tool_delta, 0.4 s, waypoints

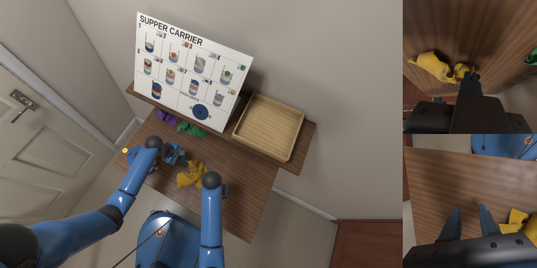R 95 960 100, 20 97 -14, -97 22 15, 36. L -69 963 273, 53 85 -8, 42 -18 89, 2. Base. Camera 1037, 2 92 40, 100 -2 0

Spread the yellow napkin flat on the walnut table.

R479554490484495518497 L500500500500500500498 B500500500
